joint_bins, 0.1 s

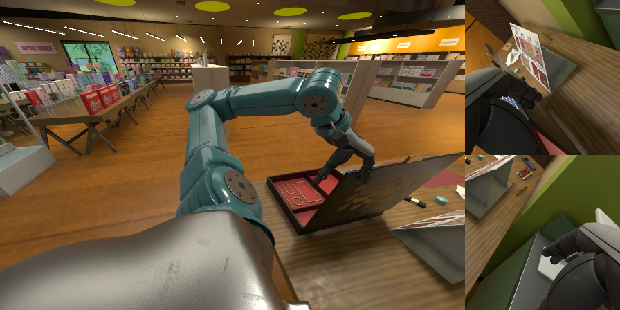R joints 127 9 -85 104 -94 96 -86, 408 34 1227, 0 0 -100, 100 0 0, 96, tips 15 -12 123, 21 106 124, 4 106 125. L joints 59 104 -25 138 92 -74 42, 348 361 1171, 0 0 -100, -100 0 0, 96, tips 15 12 123, 21 -106 124, 4 -106 125. Torso joints 339. Base. Head 86 31. Camera 64 89 1418, 6 85 -52, 100 -7 0

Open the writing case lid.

128 128 128 128 128 128 128 255 128 128 128 128 128 128 128 128 128 128 128 128 128 128 128 128 255 128 128 128 128 128 128 128 128 128 128 127 129 128 128 128
